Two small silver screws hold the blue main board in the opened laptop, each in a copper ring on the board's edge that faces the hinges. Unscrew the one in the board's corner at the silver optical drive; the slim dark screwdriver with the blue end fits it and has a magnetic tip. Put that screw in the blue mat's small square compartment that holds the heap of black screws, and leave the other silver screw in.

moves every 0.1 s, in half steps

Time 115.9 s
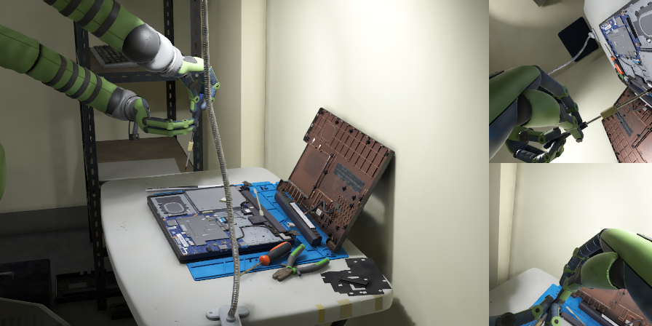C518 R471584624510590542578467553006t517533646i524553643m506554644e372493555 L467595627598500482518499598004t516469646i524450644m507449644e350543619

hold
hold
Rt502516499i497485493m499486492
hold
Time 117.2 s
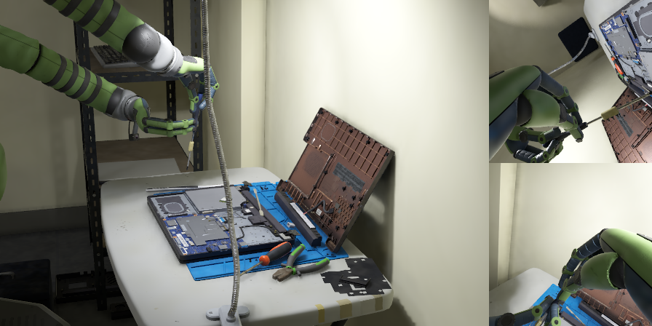C518 R471583624510590542578467553002t517532646i524549643m506549641e372493555 L467595627598500482518499598005t516469646i524450644m507449644e350543619

Lt500501500i500499500m500499500
Lt500502500i500498500m500498500
Lt500502500i500498499m500497500
Lt500503500i500497500m500497500
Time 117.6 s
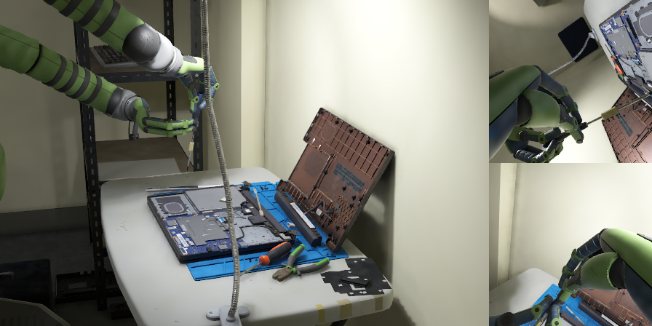C518 R471583624510590542578467553002t517532646i524549642m506549641e372493555 L467595627598500482518499598009t516471646i524448644m507447644e350543619

Lt500509500i500491500m500492500
Lt499509500i500491500m500492500
hold
hold
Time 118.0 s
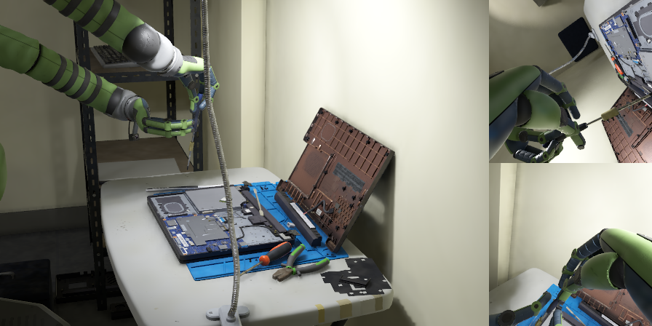C518 R471583624510590542578467553002t517532646i524549642m506549641e372493555 L467595627598500482518499598026t515479647i524438644m507438644e350543619

Li499500500
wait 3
L479498504
L462498509
L435498514
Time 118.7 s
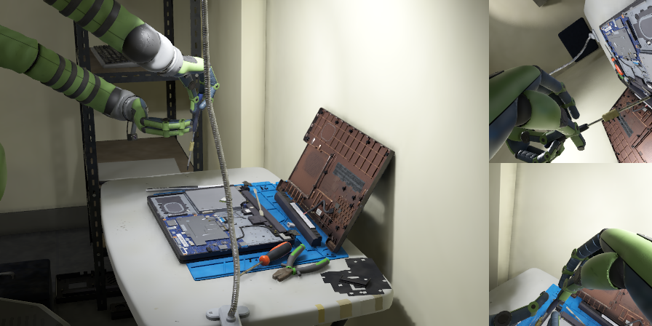C518 R471583624510590542578467553002t517532646i524549642m506549641e372493555 L465595628598500482518499598027t515480647i523438644m507438644e349543618

R499498498 L418498516e457488482
R502498483495500496500 L405498518e449486479
R508500460490496489500 L403496517e447486480
R513500430485494483500 L413496516e454486486
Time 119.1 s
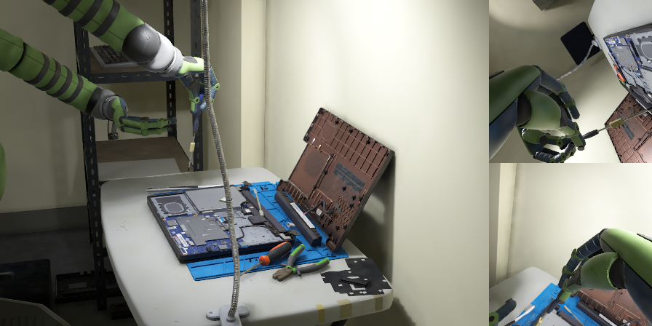C518 R472584621512591540577466554002t517532646i524549642m506549641e372493555 L452595630598500482518499598027t515480647i523438644m507438644e342540616

R520502408481490476500 L430498514e466490491
R523506398478490475500 L455500510e478494493
R526512398478490475500 L476498506e489498497
R524520420484492481500
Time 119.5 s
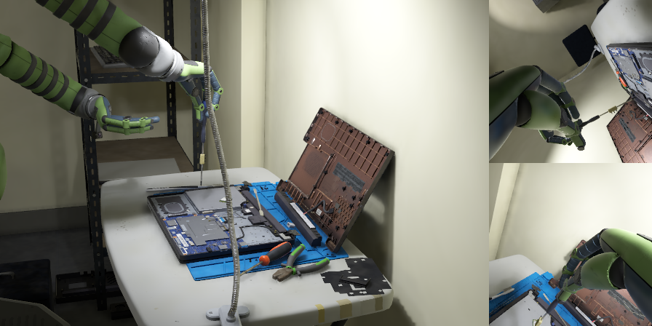C518 R476585605522593531570463562002t517532646i524549642m506549641e370493552 L443595631598500482518499598027t515480647i523438644m507438644e337539614

R521528441489494488500
R516532465
R512530480
R509522491499500498500
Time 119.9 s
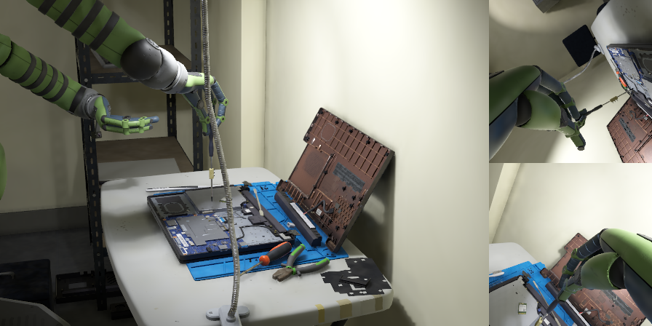C518 R480590597526593527566463565002t517532646i524549642m506549641e373495550 L443595632598500482518499598027t515480647i523438644m507438644e337539614

R507516496
hold
hold
hold
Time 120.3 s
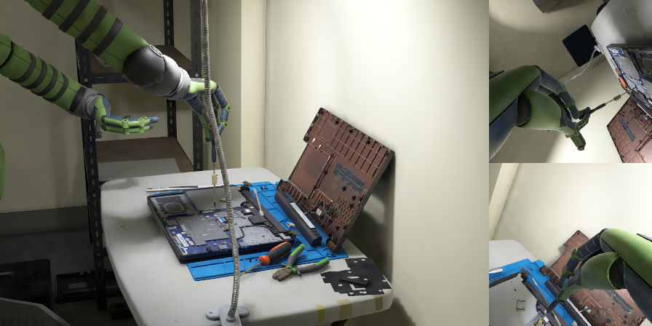C518 R481592597526593527566462565002t517532646i524549642m506549641e375496550 L443595632598500482518499598027t515480647i523438644m507438644e337539614

hold
R496498502500512500500
R496498502500522500500e486496494
R497498504501532502500
R497498504501534502500
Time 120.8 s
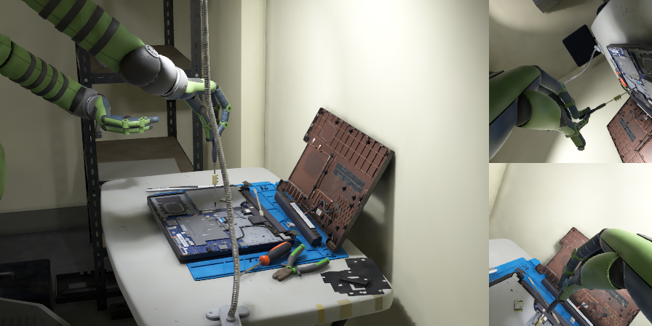C518 R481592597528593525572462559002t517532646i524549642m506549641e373496549 L443595632598500482518499598027t515480647i523438644m507438644e337539614

R496498505501536502500
R494500505501534502500
R493500504500532500500
R494500505500528500500
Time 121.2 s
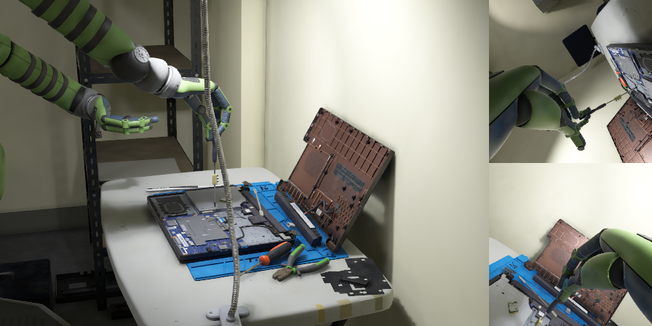C518 R481592597531593521581463545002t517532646i524549642m506549641e371494551 L443595632598500482518499598027t515480647i523438644m507438644e337539614

R496500505500528500500
R496498505500528500500
R495498503500528500500
R496498502500528500500
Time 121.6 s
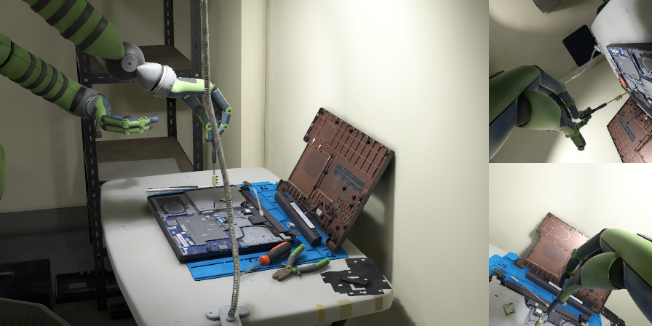C518 R481593597534593515588463531002t517532646i524549642m506549641e370491556 L443595632598500482518499598027t515480647i523438644m507438644e337539614

R497498504500528500500
R497498504500532500500
R496498505498538501500
R497498504497542499500e500488552
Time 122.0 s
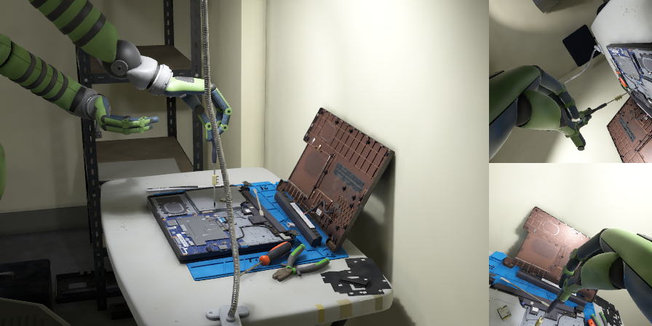C518 R481593597536593510591463515002t517532646i524549642m506550641e369489563 L443595632598500482518499598027t515480647i523438644m507438644e337539614

R496500505498542501500
R496500505498548501500
R497500506500556500500
R498500510498566501500
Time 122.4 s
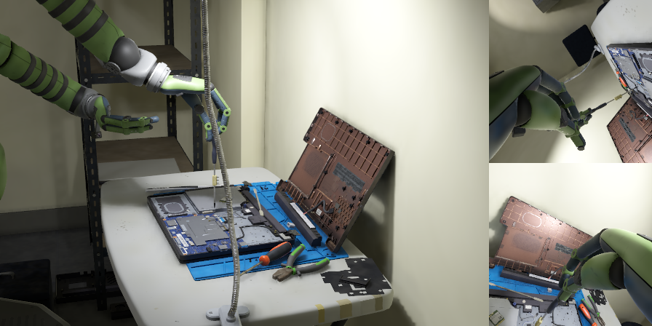C518 R481593598537593500593463492002t517532646i524549642m506550641e370488572 L443595632598500482518499598027t515480647i523438644m507438644e337539614

R500500509497576499500
R501502511497586499500e541514605
R501502511497594499500e557526592
R500504513500598500500e576540576
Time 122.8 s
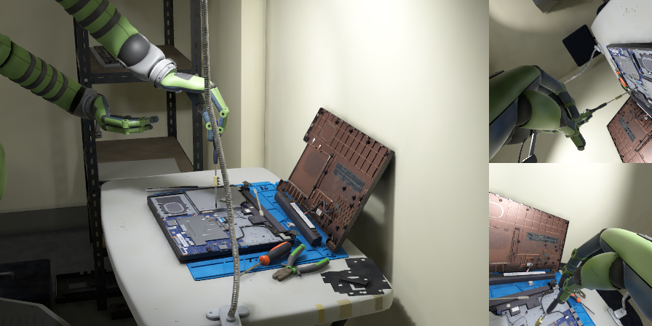C518 R482593598534592484580462454002t517533646i524549642m506550641e375489587 L443595632598500482518499598027t515480647i523438644m507438644e337539614

R499504512501598502500e589552562
R501506511501600502500e594562564
R503504510499600503500e595572565
R506504511498600501500e595582570
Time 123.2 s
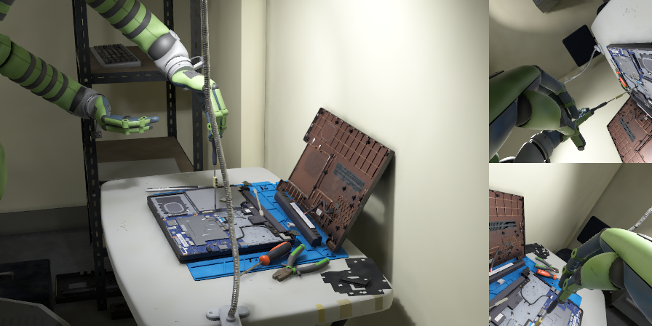C518 R482594598521593469545463419002t517533646i524549642m506550641e389497597 L443595632598500482518499598027t515480647i523438644m507438644e337539614

R506504508500598500500e592590569
R507504505500596500500e590596564
R506504503500574500500
hold
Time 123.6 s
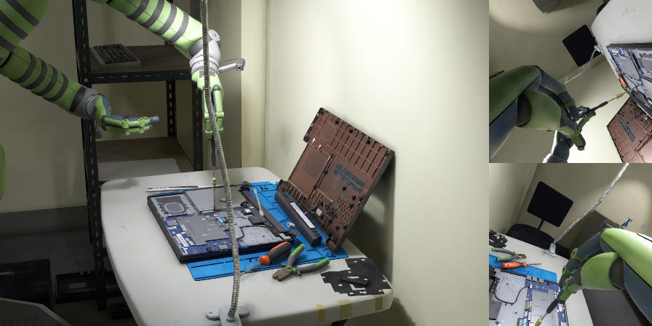C518 R482594599502593463499463407002t517533646i524549642m506550641e402511607 L443595632598500482518499598027t515480647i523438644m507438644e337539614

R499500503500518500500
R498498501500506500500
hold
hold
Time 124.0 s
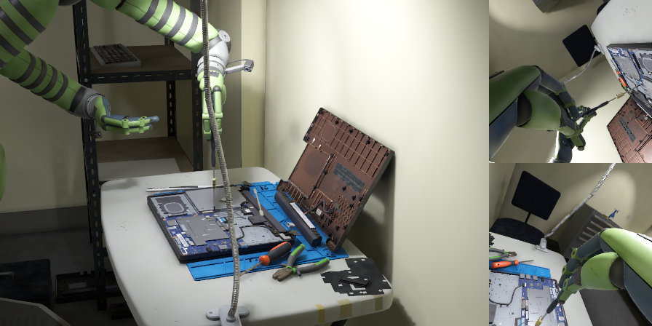C518 R482595599499593463491463408002t517533646i524549642m506550641e404514608 L443595632598500482518499598027t515480647i523438644m507438644e337539614

hold
R496500502
R495504503498500501500
R495506503
R496508502
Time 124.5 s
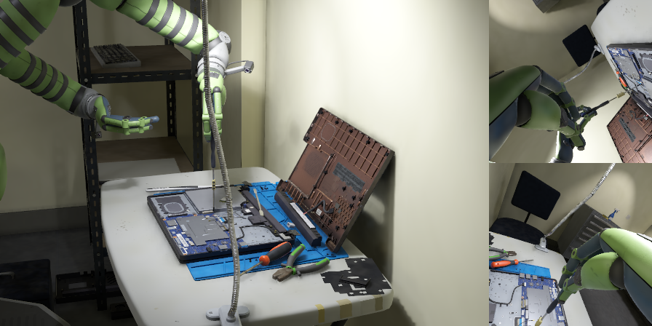C518 R482595599499593463491463408002t517533646i524549642m506550641e404514608 L443595632598500482518499598027t515480647i523438644m507438644e337539614

R498508501
R498510501
R498508501
R496508502
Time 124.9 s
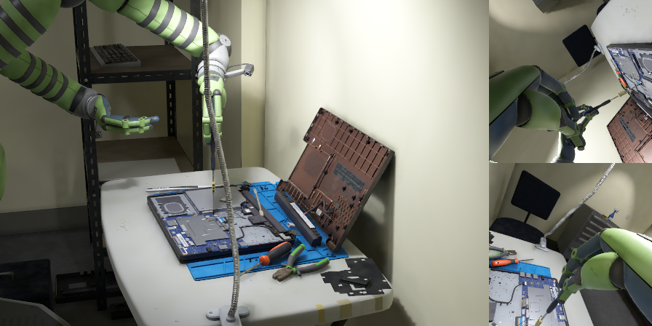C518 R482597599498593462491462408002t517533646i524549642m506550641e405515609 L443595632598500482518499598027t515480647i523438644m507438644e337539614

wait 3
R498502501
R498496501
R498490501
R498486501
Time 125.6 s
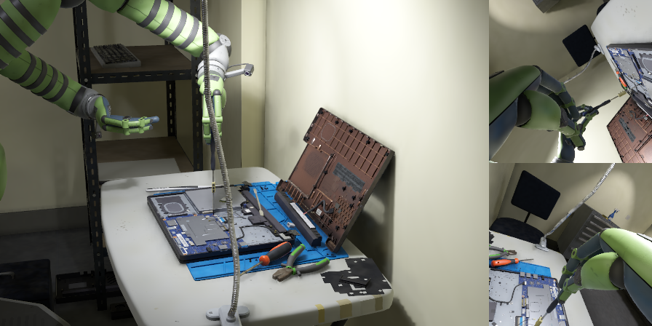C518 R482597599498593462491462408002t517533646i524549642m506550641e405515609 L443595632598500482518499598027t515480647i523438644m507438644e337539614

R498486501
R496486502502500499500
hold
hold
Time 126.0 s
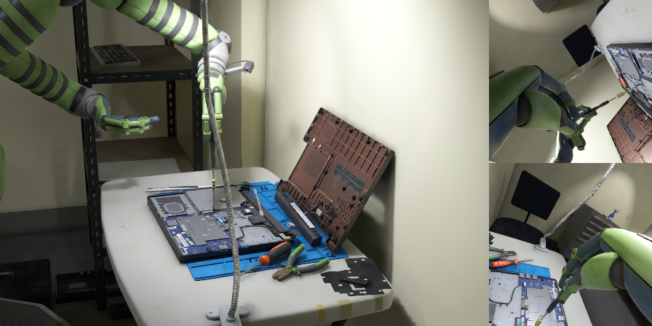C518 R482595599499593463491463408002t517533646i524549642m506550641e404514608 L443595632598500482518499598027t515480647i523438644m507438644e337539614

hold
hold
R498502501
R500504500
R500508500
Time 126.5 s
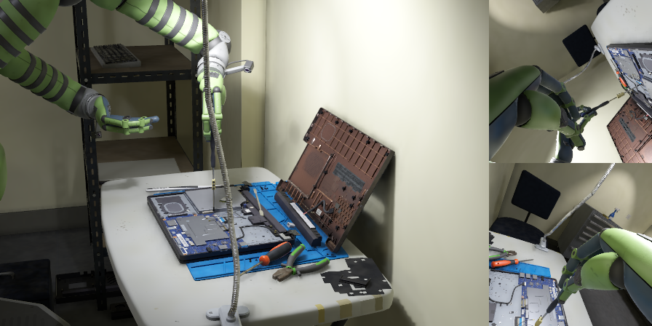C518 R482595599499593463491463407002t517533646i524549642m506550641e404514608 L443595632598500482518499598027t515480647i523438644m507438644e337539614

R498508501
R498508501
R496508502
R498508501
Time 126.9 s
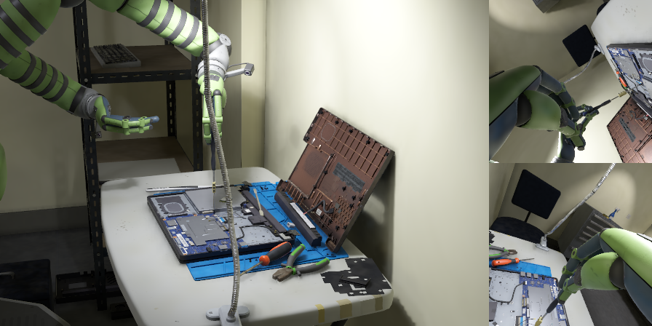C518 R482597599499593463491463408002t517533646i524549642m506550641e405515608 L443595632598500482518499598027t515480647i523438644m507438644e337539614

R496510502500496500500
R496510502500484500500
R494508501500468500500
R493508499501456502500
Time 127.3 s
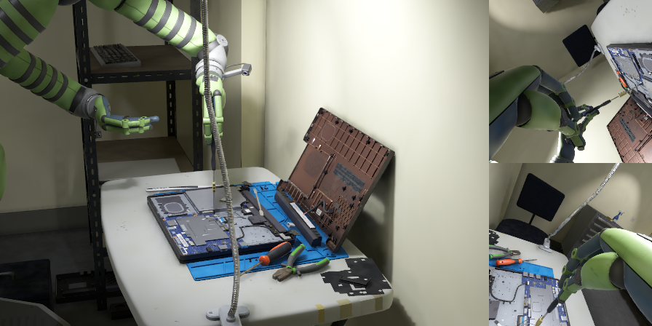C518 R482597599501593463497463407002t517533646i524549642m506550641e404513607 L443595632598500482518499598027t515480647i523438644m507438644e337539614

R491508500501450502500
R490508498501448502500
R491508500502448499500
R490508498502448499500
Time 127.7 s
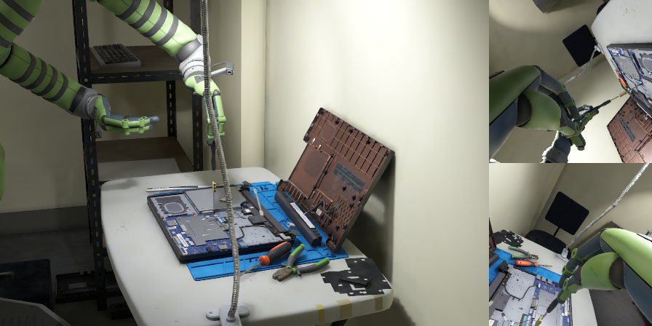C518 R482597599511593465522463410002t517533646i524549642m506550641e397505602 L443595632598500482518499598027t515480647i523438644m507438644e337539614

R492508497500448500500
R492508497500448500500
R492508497500448500500
R492508497501448502500
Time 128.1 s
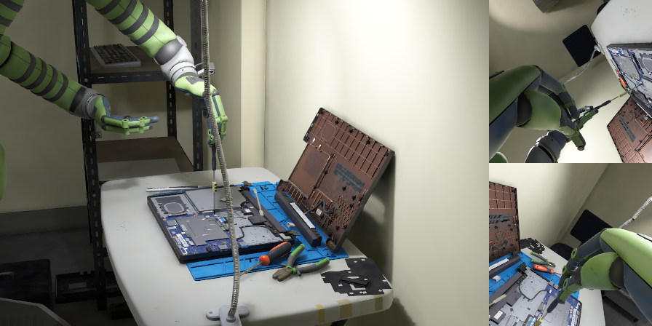C518 R482597599521593469546463420002t517533646i524549642m506550641e391499596 L443595632598500482518499598027t515480647i523438644m507438644e337539614

R491508496501448502500
R491508496501448502500
R493508495500448500500
R493508495500448500500
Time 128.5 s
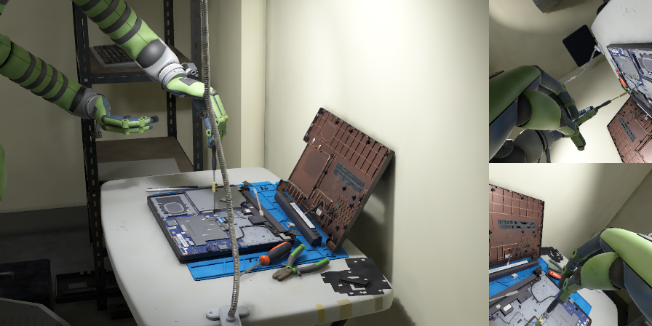C518 R481597598528593476567463436002t517533646i524549642m506550641e385495587 L443595632598500482518499598027t515480647i523438644m507438644e337539614

R493508495500446500500
R493508495501446502500
R493508495501446502500
R494508492501448502500
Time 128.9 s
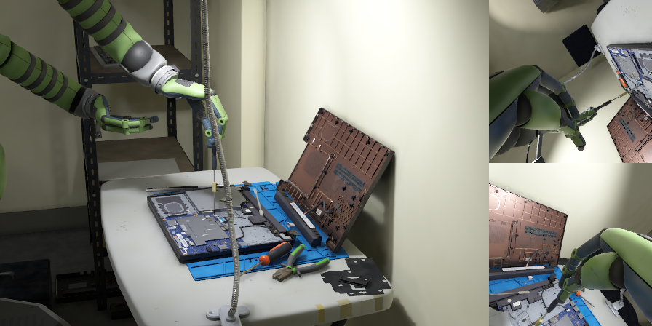C518 R481597598533593484581463455002t517533646i524549642m506550641e379492579 L443595632598500482518499598027t515480647i523438644m507438644e337539614

R495508494500448500500
R495508494500448500500
R495508494500448500500
R495508494501448502500
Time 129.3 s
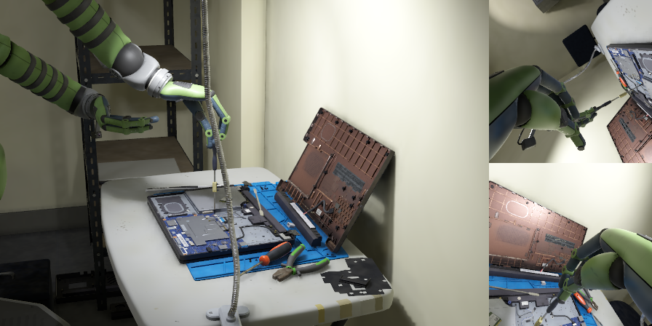C518 R481597598537593495591463482002t517533646i524549642m506550641e375490571 L443595632598500482518499598027t515480647i523438644m507438644e337539614

R495508494501448502500
R496508493501448502500
R496508493501448502500
R496508493501450502500
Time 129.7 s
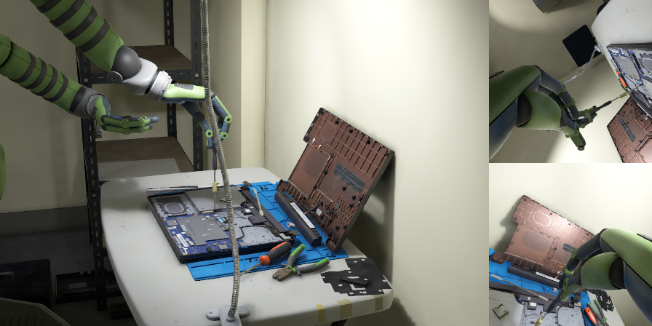C518 R481597598537593505592463508002t517533646i524549642m506550641e373491563 L443595632598500482518499598027t515480647i523438644m507438644e337539614

R496508493501454502500
R495508496500458500500
R495508496498462501500
R497508495498464501500
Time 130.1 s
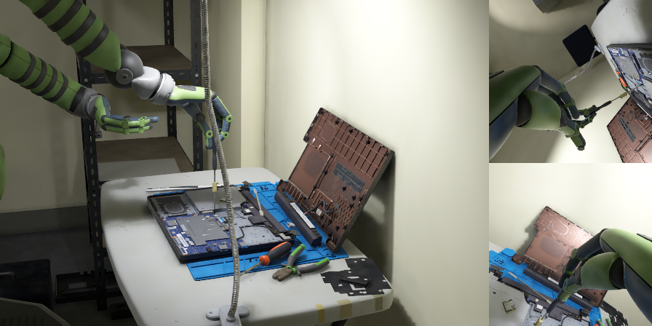C518 R481597597535593513589463528002t517533646i524549642m506550641e373494554 L443595632598500482518499598027t515480647i523438644m507438644e337539614

R498510496499466503500
R497510495501470502500
R498510496501472502500
R499508494501474502500e512534442
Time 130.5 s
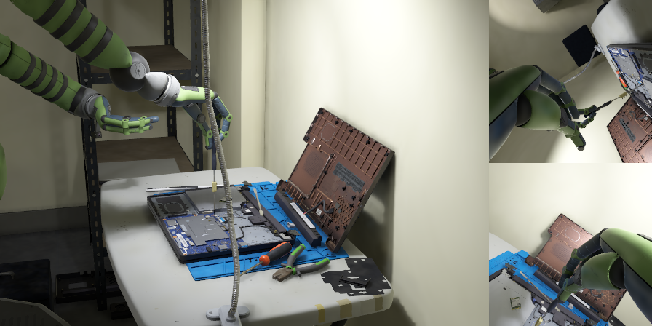C518 R481597598531593519581463545002t517533646i524549642m506550641e374498545 L443595632598500482518499598027t515480647i523438644m507438644e337539614

R502508495500476500500
R502508495500474500500
R500508496500472500500e517516489
R500508496501470502500e521510505
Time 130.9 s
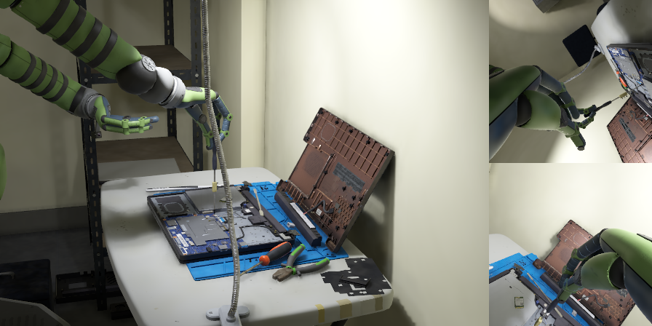C518 R481597597529593524574462556002t517533646i524549642m506550641e375502539 L443595632598500482518499598027t515480647i523438644m507438644e337539614

R500508496499464503500
R500508496499456503500
R500508496498452501500
R500508496498450501500
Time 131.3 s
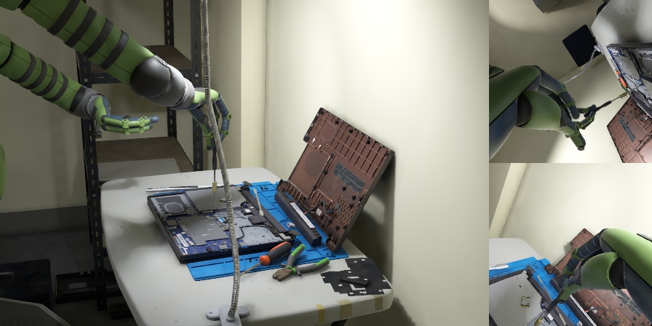C518 R482597597523593530560463570002t517533646i524549642m506550641e379503541 L443595632598500482518499598027t515480647i523438644m507438644e337539614

R500508496498462501500
R499508498499476503500
hold
R497508499
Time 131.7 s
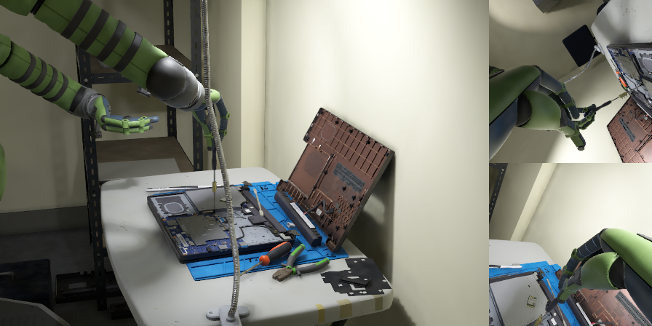C518 R482597597517593533548463580001t517533646i524549642m506550641e384506541 L443595632598500482518499598027t515480647i523438644m507438644e337539614

hold
hold
R497504499
R497500499
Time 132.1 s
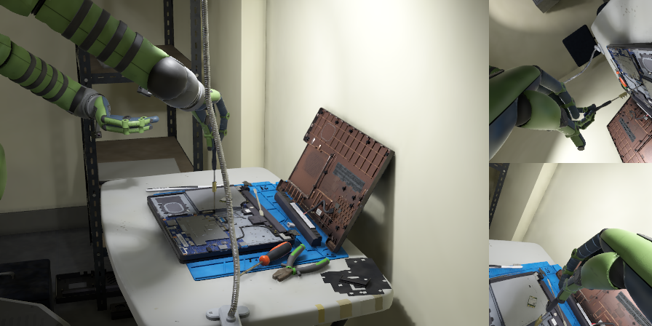C518 R482597596517593533548463580001t517533646i524549642m506550641e384506541 L443595632598500482518499598027t515480647i523438644m507438644e337539614

R496494502
R496490502500504500500
R496488505499522498500
R494486505499544498500
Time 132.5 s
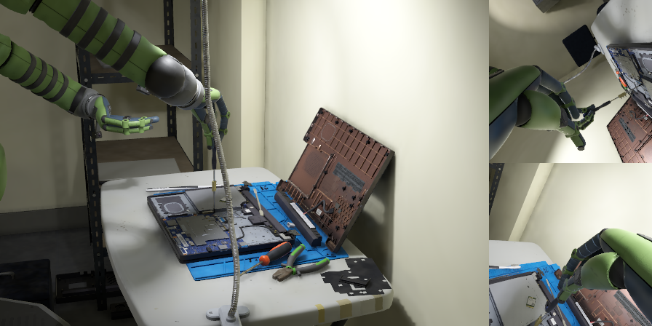C518 R482596597519593532552463577002t517533646i524549642m506550641e382505541 L443595632598500482518499598027t515480647i523438644m507438644e337539614

R492488506499562498500e446468496 L496498502
R491492505500560500500
R491498500500548500500
R494498501500534500500
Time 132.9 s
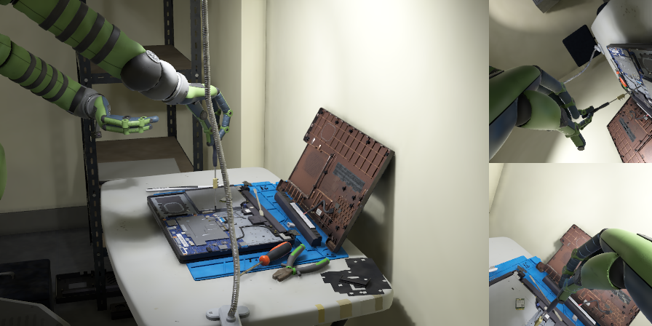C518 R482595597528593525573463557002t517533646i524549642m506550641e375500541 L443595632598500482518499598027t515480647i523438644m507438644e337539614

R495500503498526501500
R494500505498524501500
R493498504498524501500
R494500505500524500500
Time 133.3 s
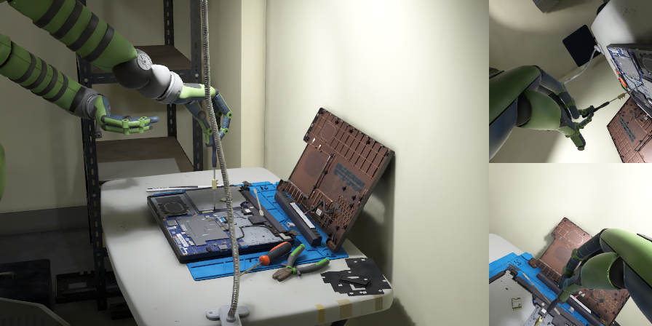C518 R481595597530593520580464547002t517533646i524549642m506550641e373499541 L443595632598500482518499598027t515480647i523438644m507438644e337539614

R495498503500524500500
R497498504500524500500
R496496502499524498500
R496496502499526498500
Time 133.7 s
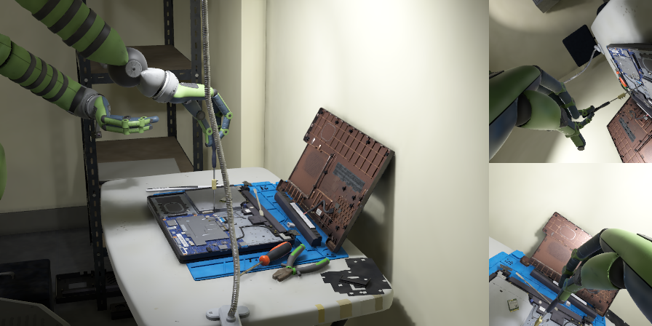C518 R481596597533593517586463537002t517533646i524549642m506550641e372495549 L443595632598500482518499598027t515480647i523438644m507438644e337539614

R496494502499530498500
R496494502500534500500e494482541
R497496504500534500500
R497498504498536501500
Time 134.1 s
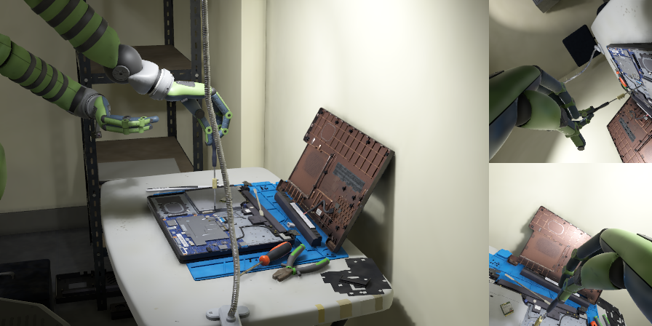C518 R481595597535593512590463523002t517533646i524549642m506550641e371492556 L443595632598500482518499598027t515480647i523438644m507438644e337539614

R497500504498536501500
R496498505498536501500
R496498505500542500500
R497498506500552500500
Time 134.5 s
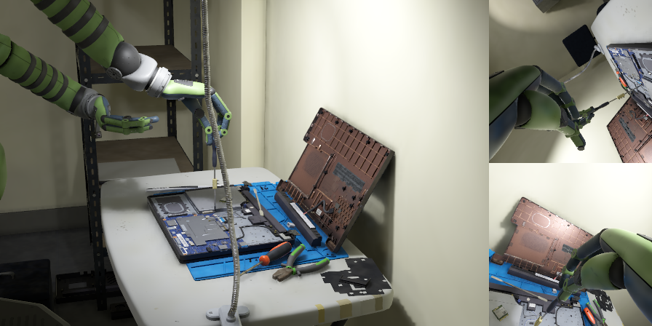C518 R481595598537593504593463502002t517533646i524549642m506550641e371490563 L443595632598500482518499598027t515480647i523438644m507438644e337539614

R497498508500562500500
R498498510498572501500
R500498509498588501500
R499498512498602501500
